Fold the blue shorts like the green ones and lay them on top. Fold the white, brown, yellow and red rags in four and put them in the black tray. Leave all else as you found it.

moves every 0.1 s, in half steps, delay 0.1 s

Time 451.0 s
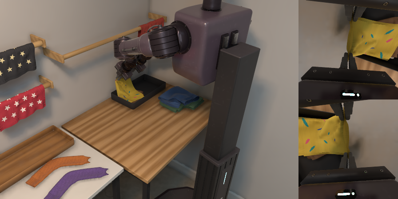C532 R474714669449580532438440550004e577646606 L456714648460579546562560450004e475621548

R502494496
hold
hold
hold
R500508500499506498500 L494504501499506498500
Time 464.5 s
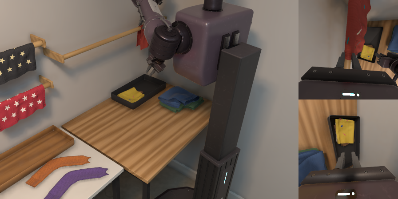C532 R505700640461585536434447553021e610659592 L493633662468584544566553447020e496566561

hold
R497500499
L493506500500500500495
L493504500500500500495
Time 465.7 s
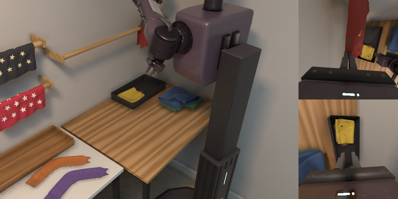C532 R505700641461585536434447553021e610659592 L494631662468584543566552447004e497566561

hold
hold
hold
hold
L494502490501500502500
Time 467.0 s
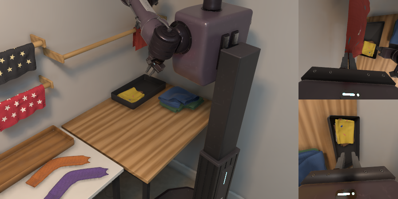C532 R505700641461585536434447553021e610659592 L486631653468584544566553447002e484561554

L478500469
L478500469
L477498467
L477498467498498501500e482490483
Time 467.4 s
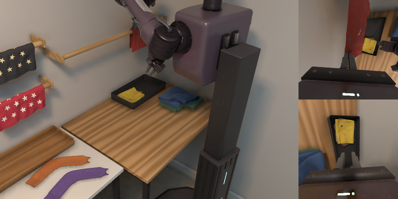C532 R505700641461585536434447553021e610659592 L481631647467584543566553447002e478560550

L477498467
L480500472
L483500475498500501500
L487498480
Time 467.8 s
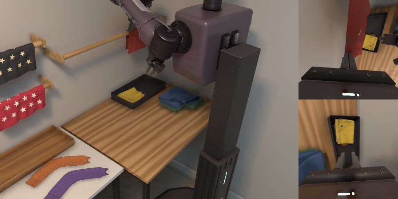C532 R505700641461585536434447553021e610659592 L477631641466584542566553447002e473558545

L492498486
L495498491
hold
hold
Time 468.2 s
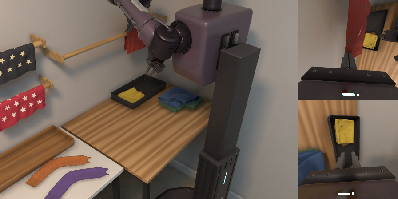C532 R505700641461585536434447553021e610659592 L475631639466584541566553447002e470558543

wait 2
Re496502498 L501500497
Re493510481
Re487516463
Re483518457
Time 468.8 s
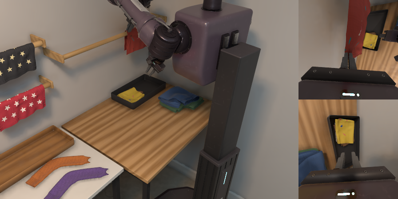C532 R505700641461585536434447553021e610660590 L475631639466584541566553447002e471558543

Re483516457
Re482512459
R501498497503502501500e480510463
R501490497e485506476 L496498490
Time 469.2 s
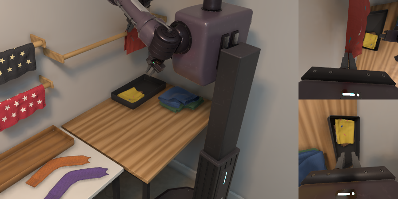C532 R505700641461585535434447553021e607663580 L475631639466584541566553447002e471558543

R500476496503500501500 L491498482
R498458497504500502500 L483498473500498500500
R498448497503500505500 L479498466
R497440495503500505500 L477498463498500501500
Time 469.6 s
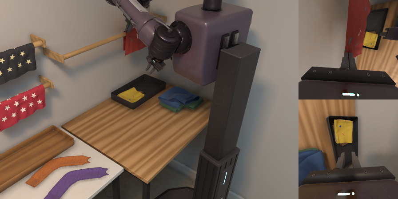C532 R505695640460584537434446552021e605664577 L473631636465584541566553447002e468557541

R498438492505500504500 L476498461
R497438495505500504500 L475498464
R498440497503500505500 L476498465499498503500
R497440495503500505500 L476498465e485494476
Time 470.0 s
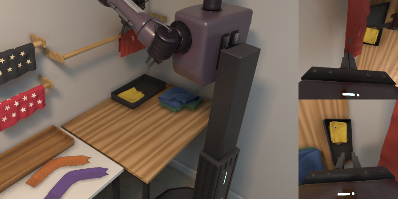C532 R504682640457581540436442551021e604664577 L467631628465584541566553447002e462557534

R497440495 L477498467e484496474
R498438497504500502500 L477498467e484500474
R496438498 L476500465
R496440498502500503500 L477498467498498501500
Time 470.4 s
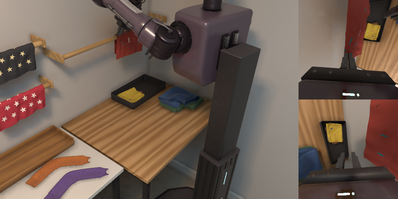C532 R503668639455579542438439549021e600664577 L462631621464584540566554447002e458556528

R494438499502500503500 L478498469
R494440499502500503500 L481500469
R496440500502500503500 L483500473
R496440500 L486498478
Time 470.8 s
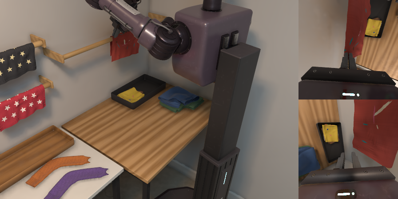C532 R502655639453577543440437548021e593663578 L457631615463584539566554447002e455556521

R493438500 L490498483
R490436504 L493500488
R488432507 L494498490
R485432509497500499500 L496498490
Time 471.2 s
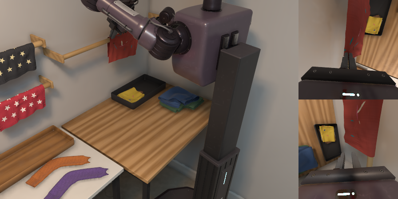C532 R500641640452577543440436548021e582661581 L454631611463584539566554447002e453557517

R481434512e441464534 L496498490
R478446514497500499500e451464535 L498498492
R477460516499498498500 L499498494
R477478519499498498500 L499498494
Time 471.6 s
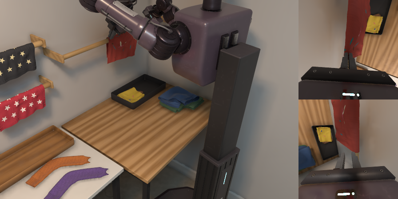C532 R495628643453578541440437549021e570654588 L452631609463584539566553447002e452557515

R475496520499500498500 L501498494
R475506517 L502498496
R481508514499500498500
R491504508
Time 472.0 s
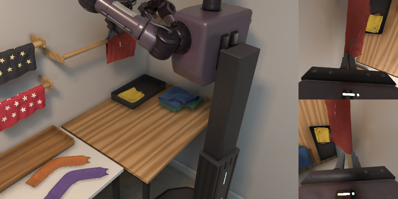C532 R489626647454579540438439549021e565649591 L452631609463584539566554447002e451557514

hold
L502498496
R504498500
hold
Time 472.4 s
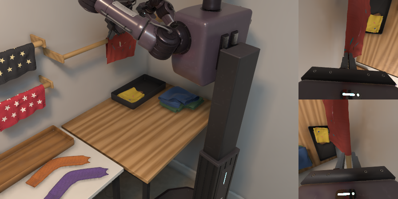C532 R487627648454580540438439550021e565649592 L452631609463584539566553447002e451557514

hold
L503500501
R504498500 L507498503
hold
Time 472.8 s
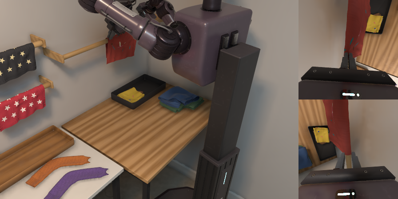C532 R487627649454580540438439550021e565648592 L452631609463584539566553447002e451557514

hold
hold
hold
hold
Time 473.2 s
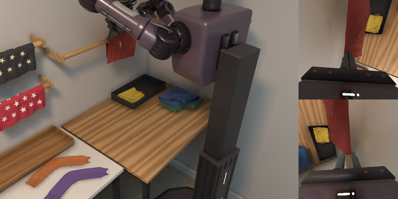C532 R488627649454580540438439550021e565649592 L452631609463584539566553447002e452557515

hold
hold
R506504499506500510500
R510508496514500519500
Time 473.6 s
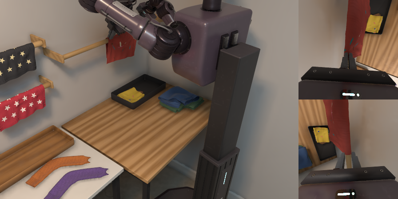C532 R488627649454579540438438549021e565649592 L452631609463584539566553447002e452557515

R510510496517500525500
R508508498517500525500
R506510499516500523500
R504510500518500522500
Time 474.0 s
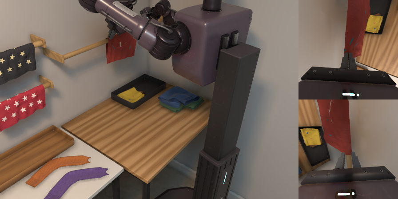C532 R489629648441564550451423540021e576656588 L452630609463584539566554447002e452557515

R502510499518500522500
R503510501516500523500
R504510500517500525500
R502510499519500523500
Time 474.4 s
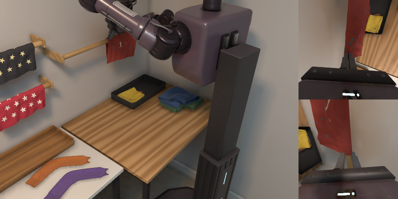C532 R489632648432546557465411529021e593660590 L452631609463584539566553447002e452557515

R498508501518500522500e558492518
R494508506517500520500e536496506
R491508508510500513500e514498503 L501500497
R488504507
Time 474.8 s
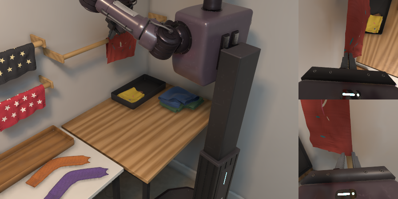C532 R488634649426527562479404517021e607658594 L452631609463584539566554447002e452557515

R488502507
R491502505
R495500503
R498502501500500500497
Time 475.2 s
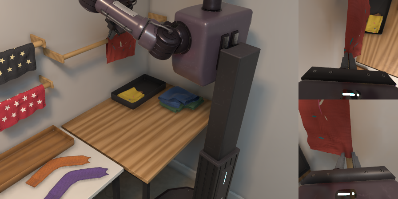C532 R486634651426526562480403517021e606658595 L452631609463584539566554447002e452557515

R498502501500500500508
hold
R498504501499500498510
hold
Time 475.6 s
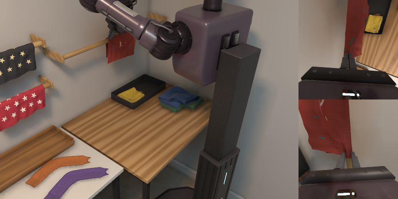C532 R486634651426525562481403516019e606658595 L452631609463584539566554447002e452557515

hold
R500498500500500500490
hold
hold
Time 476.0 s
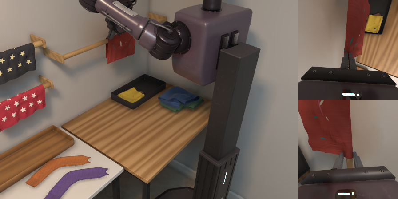C532 R485635652426526562480403516030e605658595 L452631609463584539566553447002e452557515

hold
hold
hold
hold
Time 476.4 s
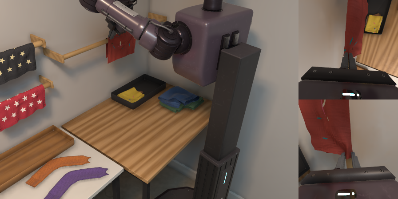C532 R486634651426525562481403516019e606658595 L452630609463584539566554447002e451557515

R498504501
hold
hold
hold
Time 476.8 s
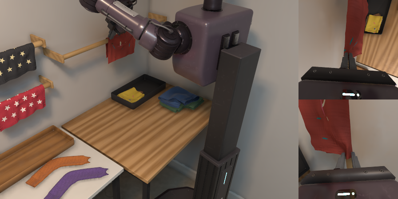C532 R486634651426525562481403516019e606658595 L452631609463584539566554447002e452557515

hold
hold
hold
hold
R498502501499500498490
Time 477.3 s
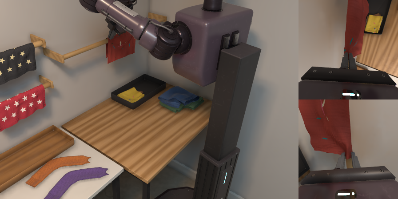C532 R486634651426525562481403516019e606658595 L452631609463584539566554447002e452557515

R500502500499500498490
R500502500499500498490
hold
R500502500500500500492
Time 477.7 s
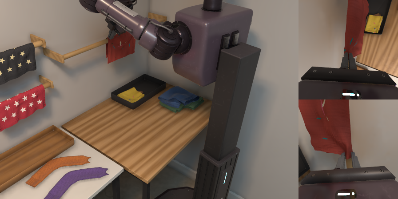C532 R486634651426525562480403516016e606658595 L452631609463584539566554447002e452557515

R498500501500500500495
hold
R499504503
hold
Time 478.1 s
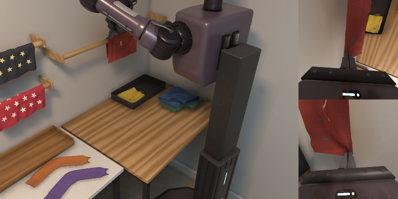C532 R486634651426525562480403516004e606658595 L452631609463584539566554447002e452557515

hold
R500504500499500498490
hold
hold
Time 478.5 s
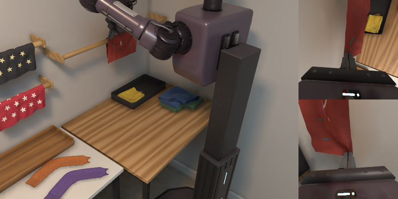C532 R487634650426525562480403516003e606658595 L452631609463584539566554447002e452557515

hold
hold
hold
R499504503
